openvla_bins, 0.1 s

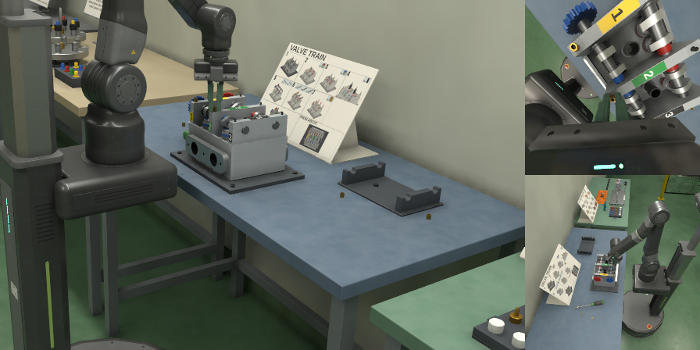R -126 -181 1857, -5 93 36, 99 1 13, 9. Base. Camera 695, 5 -93 -36

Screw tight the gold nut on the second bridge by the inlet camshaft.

128 128 128 125 169 144 15 128 128 128
